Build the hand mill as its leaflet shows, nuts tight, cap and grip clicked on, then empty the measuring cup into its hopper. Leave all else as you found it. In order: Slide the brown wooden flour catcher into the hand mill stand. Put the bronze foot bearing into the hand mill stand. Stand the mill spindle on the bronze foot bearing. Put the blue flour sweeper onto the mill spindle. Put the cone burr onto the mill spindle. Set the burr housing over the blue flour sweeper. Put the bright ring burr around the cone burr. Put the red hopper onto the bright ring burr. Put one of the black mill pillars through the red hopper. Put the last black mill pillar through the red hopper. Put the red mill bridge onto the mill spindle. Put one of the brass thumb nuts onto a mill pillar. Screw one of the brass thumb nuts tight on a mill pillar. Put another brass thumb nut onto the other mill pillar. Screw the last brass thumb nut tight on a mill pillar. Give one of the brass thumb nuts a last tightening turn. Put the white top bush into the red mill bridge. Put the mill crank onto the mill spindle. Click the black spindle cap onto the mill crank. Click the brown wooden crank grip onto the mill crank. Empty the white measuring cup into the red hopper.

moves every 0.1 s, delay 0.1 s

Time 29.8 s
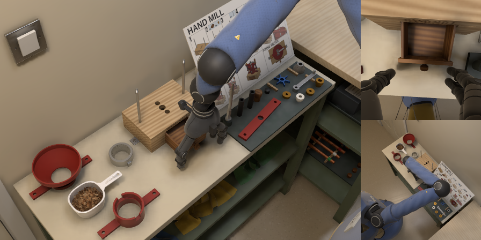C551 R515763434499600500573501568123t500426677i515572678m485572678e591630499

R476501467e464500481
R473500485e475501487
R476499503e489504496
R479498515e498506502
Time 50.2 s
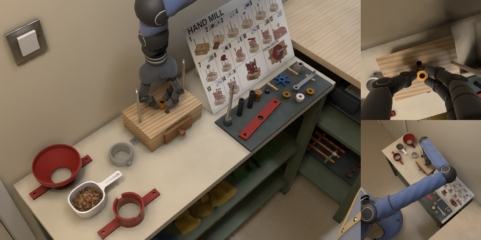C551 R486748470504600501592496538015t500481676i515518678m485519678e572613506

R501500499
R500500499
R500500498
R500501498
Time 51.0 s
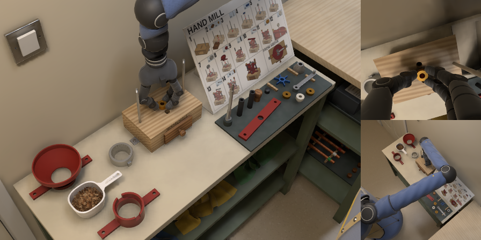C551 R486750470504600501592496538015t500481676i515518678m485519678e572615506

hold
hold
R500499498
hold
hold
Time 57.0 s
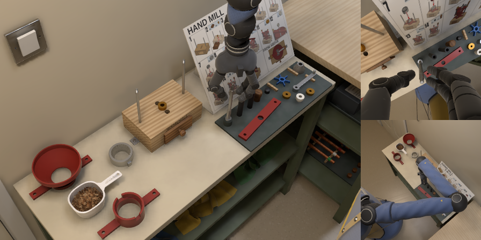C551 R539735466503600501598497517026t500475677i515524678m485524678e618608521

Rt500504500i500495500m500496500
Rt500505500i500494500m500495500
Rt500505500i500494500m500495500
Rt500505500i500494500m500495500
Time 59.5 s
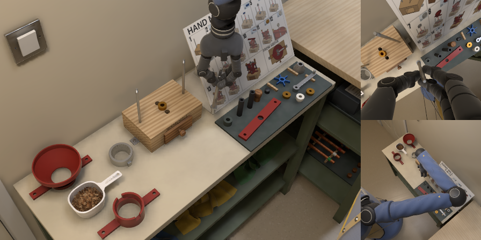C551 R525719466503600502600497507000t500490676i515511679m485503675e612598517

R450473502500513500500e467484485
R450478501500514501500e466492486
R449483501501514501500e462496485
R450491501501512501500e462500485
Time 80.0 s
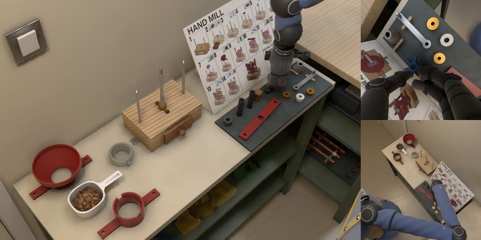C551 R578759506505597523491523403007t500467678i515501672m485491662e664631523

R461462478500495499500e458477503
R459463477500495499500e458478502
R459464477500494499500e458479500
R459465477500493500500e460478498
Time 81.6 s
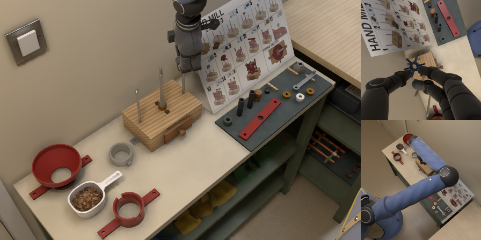C551 R501709471497597523531523408007t500467678i515501672m485491662e589580504

R459477480500494500500e472491481
R469484484e479495486
R481494490500499501500e486501493
R492500495
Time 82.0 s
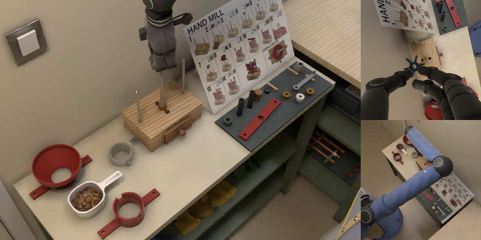C551 R485701464496597523538523410007t500467678i515501672m485491662e576575495

R498500498
hold
hold
hold
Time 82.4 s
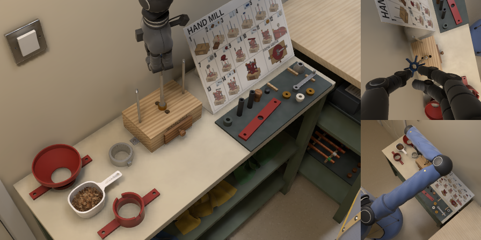C551 R484702464495597523538523410007t500467678i515501672m485491662e574576494

R500499498
hold
hold
R500507500501503499500
R500514500501505498500
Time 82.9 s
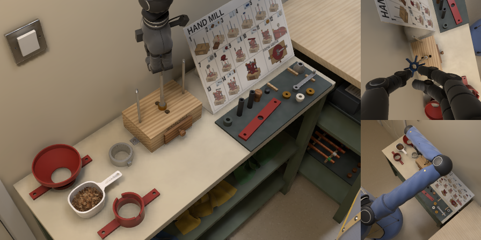C551 R484702464495597523537523410007t500467678i515501672m485491662e574576494

R500516499501504498500
R500513499501503499500
R500511499
R501510499
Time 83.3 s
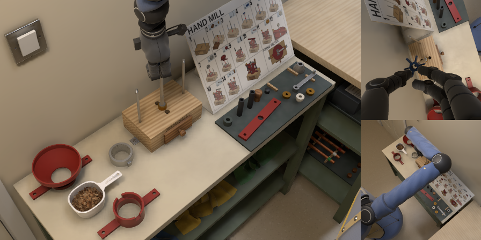C551 R484709464499597524533523408007t500467678i515501672m485491662e569580493

R501513499500500500500
R500518499e494512502
R499525499e492515502
R500530499e491520503
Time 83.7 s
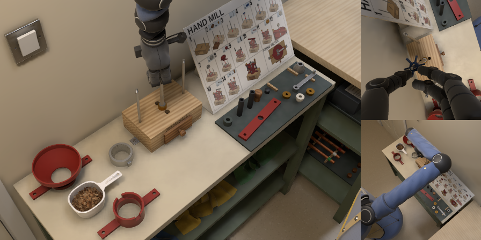C551 R484716464499597524532523408007t500467678i515501672m485491662e567583494

R500535498e490525504
R500537498e490525504
R501530499
R500519499
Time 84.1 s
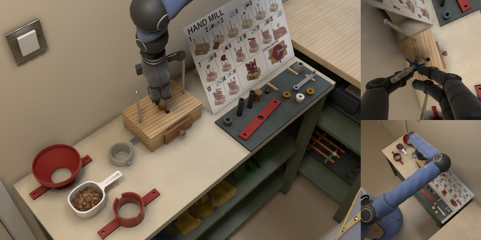C551 R484732464500597524533523408007t500467678i515501672m485491662e562592494

R500508498
R501501498
hold
hold
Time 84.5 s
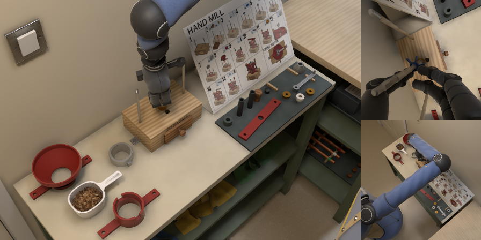C551 R484736464499597524532523408007t500467678i515501672m485491662e561596495

hold
R500500499
R500502499500501499500
R500503499
R500502498500501499500
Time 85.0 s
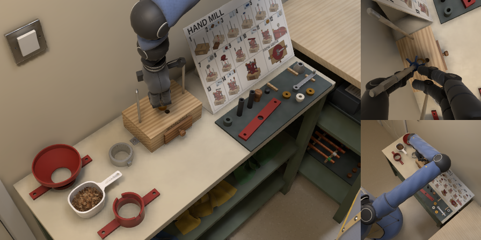C551 R484737464500597524532523408007t500467678i515501672m485491662e561596495

hold
R501500498
hold
R501500499
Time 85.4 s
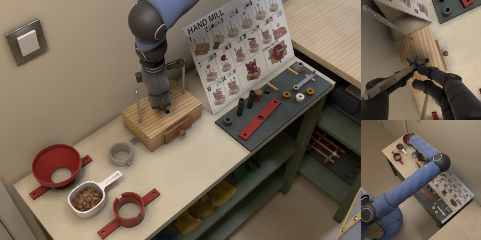C551 R484738464501597524531522408007t500467678i515501672m485491662e560597495

R500500499
R500501499
hold
R500500498
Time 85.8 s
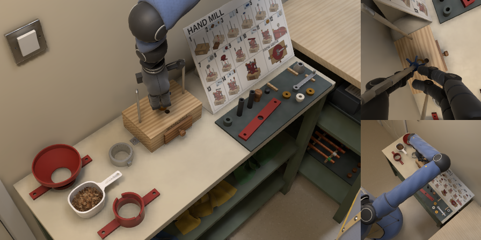C551 R484738464501597524531522408007t500467678i515501672m485491662e560598495

R500500498
R501500499
R501501499
R500503499
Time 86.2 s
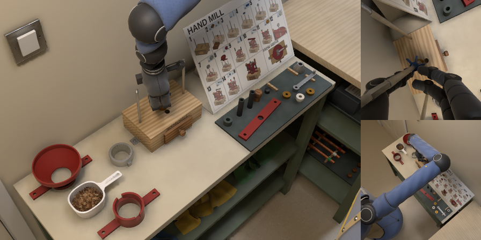C551 R484739464501597524531522408007t500467678i515501672m485491662e559598495

R500504499
R500504498
R500504498
R500504499
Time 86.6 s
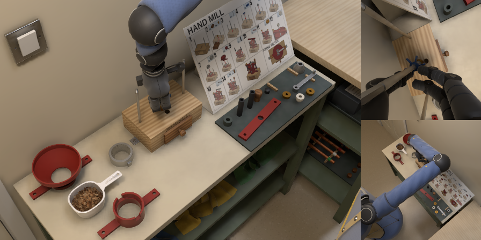C551 R484741464501597524531522408007t500467678i515501672m485491662e559600495

R501504499
R501504499
R500504499
R500504499
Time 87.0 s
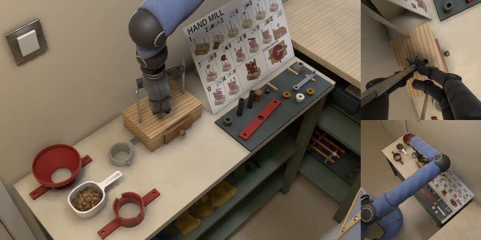C551 R484743464501597524531522408007t500467678i515501672m485491662e558601495

R500504498
R500504498
R500504499e498502499
R501504499e498502499
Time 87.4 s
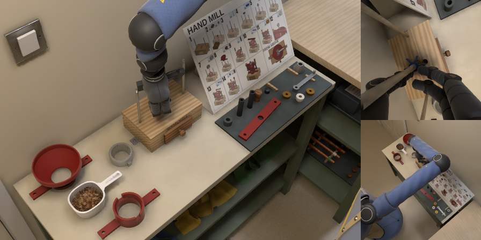C551 R484746464501597524531522408007t500467678i515501672m485491662e558603495

R500503498e499505501
R500502498
hold
R501500499
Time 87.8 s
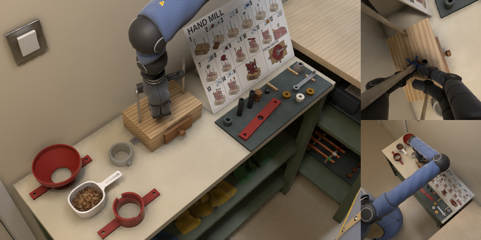C551 R484748464501597524531522408007t500467678i515501672m485491662e557604495

R501501499
R500499499
R500498499
hold
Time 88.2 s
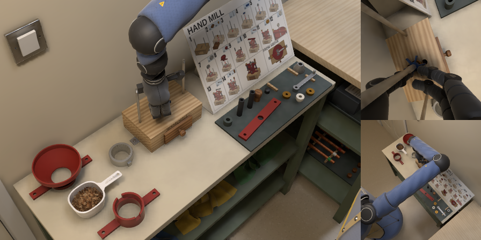C551 R484748464501597524531523408007t500467678i515501672m485491662e557604495

hold
hold
hold
Rt500501500i500499499
Rt500491501i500498498
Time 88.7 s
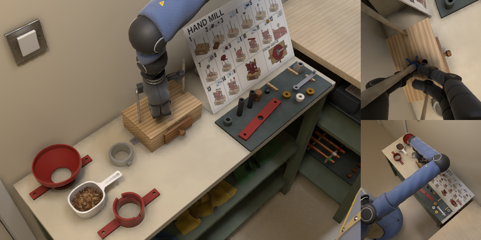C551 R484748464501597524531522408007t500467678i515501672m485491662e557604495

hold
Rt500491500i500497497
Rt500493499i500497498
Rt500493499
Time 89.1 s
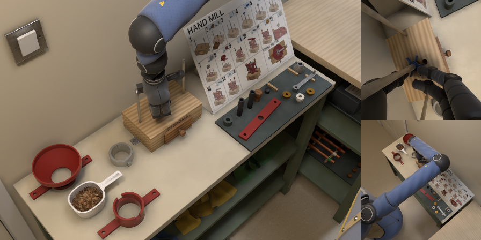C551 R484748464501597524531522408015t500458679i515500670m485491662e557604495

Rt500493499i500498500
Rt500494499i500499501
Rt500497500
Ri500500501
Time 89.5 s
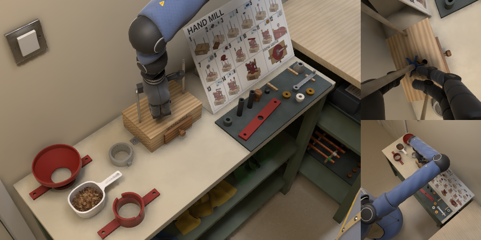C551 R484748464501597524531522408023t500450678i515499670m485491662e557604495

Ri500501501
hold
Ri500502500
R501498499
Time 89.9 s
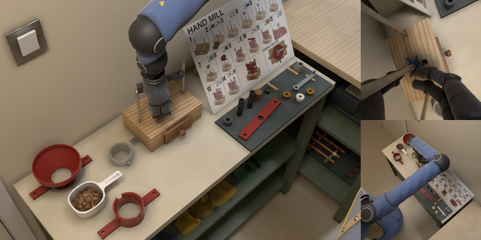C551 R484748464501597524531522408024t500449678i515500671m485491662e557604495

R501494498i500501499
R501488496
R498481496t500501499i500499499
R495476497t500502499i500499500
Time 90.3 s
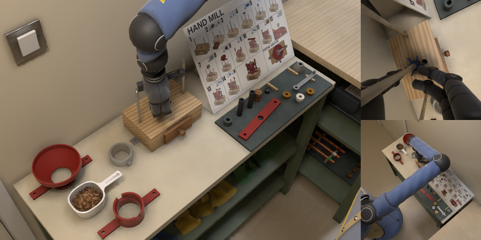C551 R484745463501597524532522408025t500449678i515501670m485491662e558602495

R496471496500501500500
R502468496500503501500e508483500
R518466497499504501500t500501500e521479507
R533468499498505501500
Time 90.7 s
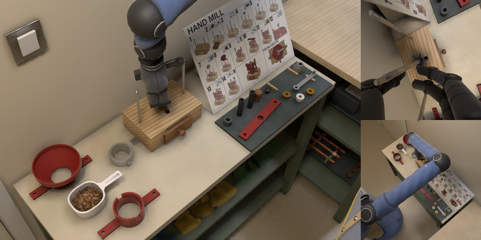C551 R484733462500597524529523407022t500451677i515500670m485491662e560596494

R532474500499505500500
R523482500499504500500
R510491498
hold
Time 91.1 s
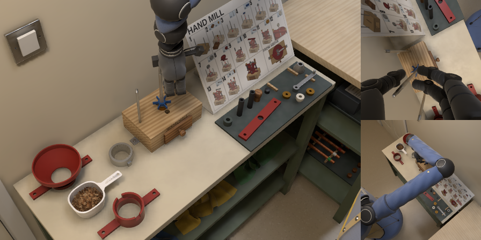C551 R495723463500598522523521405022t500452677i515500670m485491662e572589499

hold
hold
hold
hold
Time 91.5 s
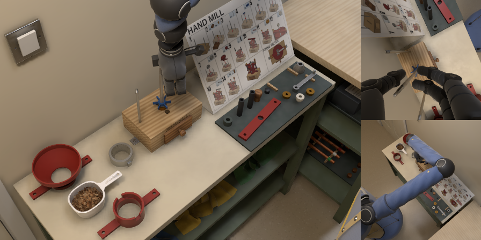C551 R495723462501598522523521405022t500452677i515500670m485491662e572588499

R501499499t500498501i500504503m500504504
Rt500487503i500524511m500522513
Rt500474503i500556514m500552523
Rt500464500i500572508m500579516
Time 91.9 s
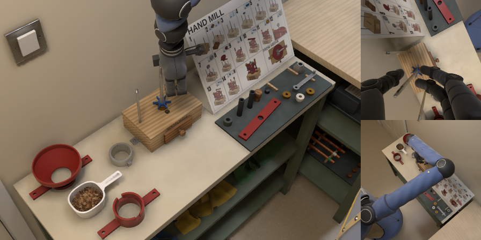C551 R495723463501598522523521405043t500444679i515514678m485504671e573589499

Rt500472498i500563498m500567505
Rt500485497i500540492m500545494
Rt500491497i500519494m500525493
hold
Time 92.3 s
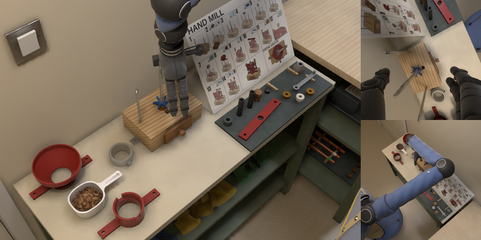C551 R495723463501598522523521405149t500411678i515585680m485580681e573588499

hold
R509491504500502500500t500509500i500492500m500492500
R518484509499505501500t500513500i500489500m500489500
R525479514498508502500t500511499i500490499m500489499
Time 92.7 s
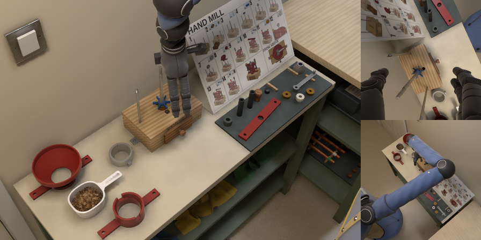C551 R498721464501598522521521404149t500413677i515585679m485584679e574588500

R530479516498510503500t500509499i500491499m500490499e541494517
R532481518498514504500t500507500i500490500m500489500e546496518
R533485518497517504500t500507500i500489500m500488500e548502519
R533490519497519504500t500507500i500489500m500488500e550507519
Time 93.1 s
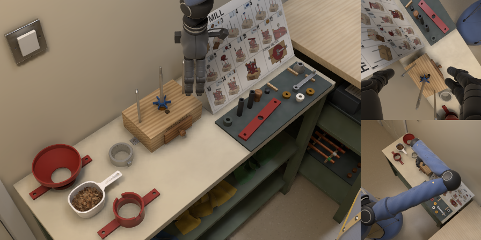C551 R511713472499598518502518402124t500425677i515572678m485570678e592585507

R534495519497520505500t500507500i500489500m500489500e551511518
R535500519498520505500t500507500i500489500m500488500e552515518
R535503519498519505500t500508500i500488500m500488500e552518517
R535507519498519506500t500509500i500488500m500488499e550520513
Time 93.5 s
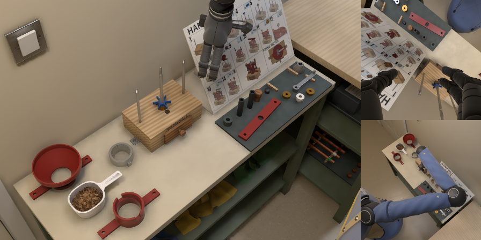C551 R525712480496599515472513405101t500433677i515558678m485555678e615588515

R534510519499519506500t500509500i500488497m500488493
R533514518500519505500t500509500i500488491m500488487
R532516517500518505500t500509500i500487485m500488484
R531517516501517505500t500509499i500490485m500496492
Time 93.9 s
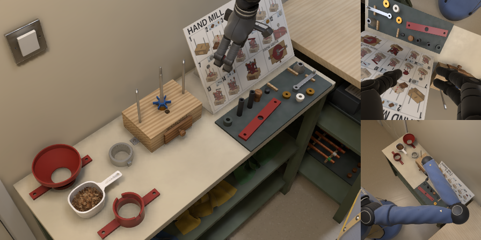C551 R540717489492598515445508417073t500444677i515541672m485539668e636597520

R531518516501517505500t500512492i500497493m500497495e542523504
R530520516502517505500t500512487i500498496m500499498e541524503
R530520515502516505500t500512484e540525501
R530522515502516505500t500507496i500497498m500498498e539524499
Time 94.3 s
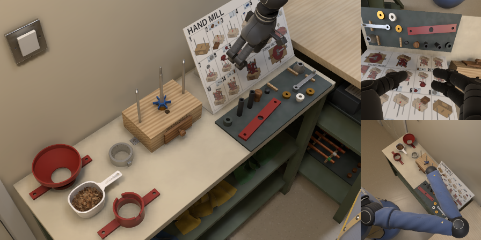C551 R553726496488597519426504433052t500460667i515534661m485534661e654607521

R529521516502516505500t500498502i500500499m500500499
R529521516503516505500t500500499
R529521515503515504500t500501498i500499500m500499500e537529496
R529521515503515504500t500504498i500497499m500497499e535533495
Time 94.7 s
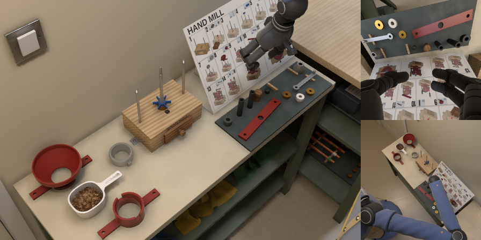C551 R565736504486596525412500453048t500463663i515533660m485533660e669617521

R530521516503515504500t500502497i500500501m500500501
R530521516504515504500m500501501e536528491
R530520516504515504500i500502501
R530519516504515503500m500501500
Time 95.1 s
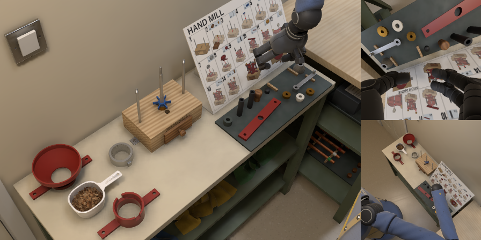C551 R578746512488594532403496474045t500466659i515533660m485533660e684629518

R530518516504515503500
R531517516504514503500
R531515517504513503500
R532515518504511502500
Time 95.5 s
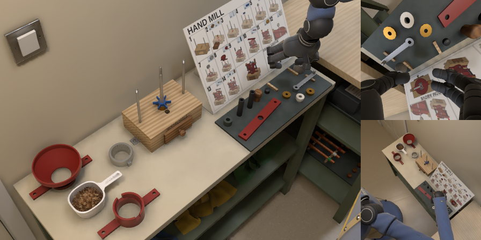C551 R592754520491592539400492495045t500465659i515533660m485533660e695636513

R531513518503509501500
R526510514502505501500
R519506510
R510502505
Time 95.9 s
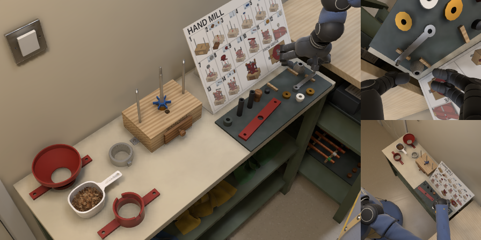C551 R604760527494590543401491506045t500465659i515533660m485533660e707640507

hold
R500498499
hold
hold
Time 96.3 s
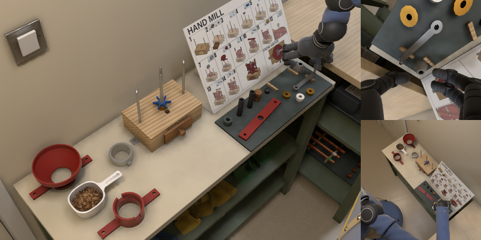C551 R605760528494590543401491506046t500465659i515533660m485533660e711641505

hold
R499506499
R499514499500499500500
R499517499
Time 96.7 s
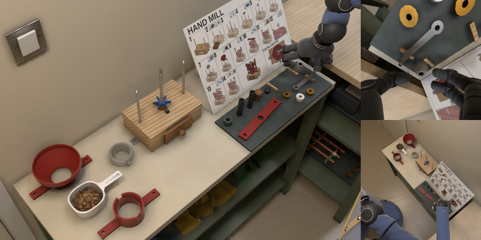C551 R605763528494590543401491505046t500465659i515533660m485533660e710641506

R500513499
R500507498
hold
hold
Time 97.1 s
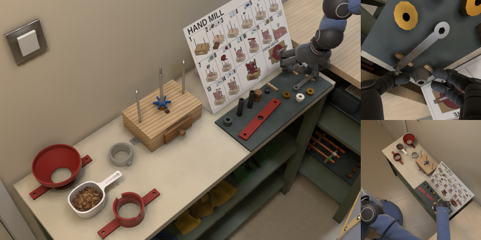C551 R605768528494590543401491505046t500465659i515533660m485533660e708641507

hold
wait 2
R500500499
R500501499
R500498499
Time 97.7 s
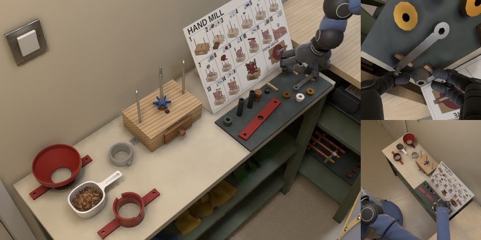C551 R605768528493590543401490505046t500465659i515533659m485533660e709641507

hold
Ri500500501
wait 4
R501499499
R501500499
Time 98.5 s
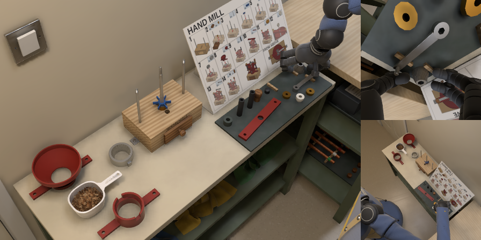C551 R605768528493590543401490505046t500465659i515534660m485533660e708641507

R501501499
R501502499
R500498499
hold
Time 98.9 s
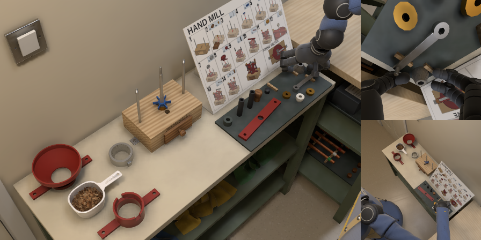C551 R605768528493590543401490505046t500465659i515534660m485533660e709641507

hold
hold
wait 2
R501498498
R502498498
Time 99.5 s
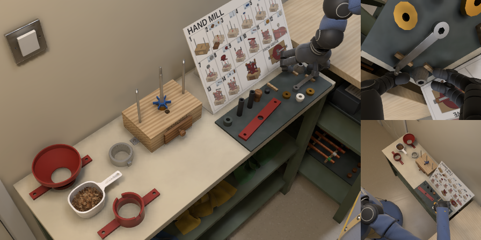C551 R605768528493590543401490505046t500465659i515534660m485533660e708641507

R503497499i500499500
R504497499
R506498499i500499499
R506499499
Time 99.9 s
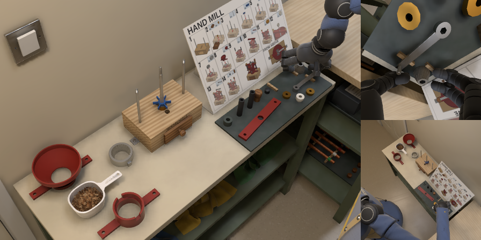C551 R606767528493590543401490505046t500465659i515534661m485533660e710641506

R506499500i500497499
R506499500
R505499499
R505499499i500498500
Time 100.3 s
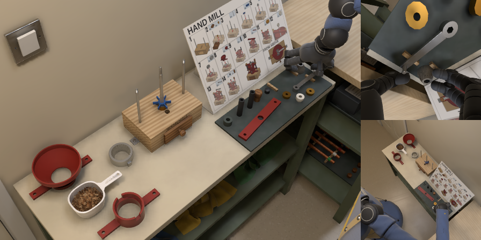C551 R608767528493590543401490505046t500465659i515534660m485533660e713642504

R505499499
hold
hold
hold
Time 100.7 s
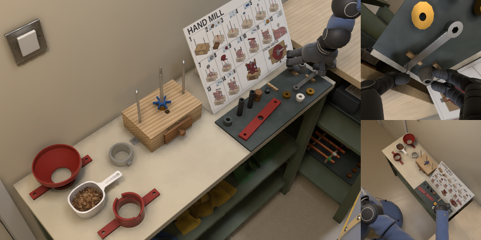C551 R610767528493590543401490505046t500465659i515534660m485534660e715642503

R501499499
R503499499
R504499499
R504498499
R503498499
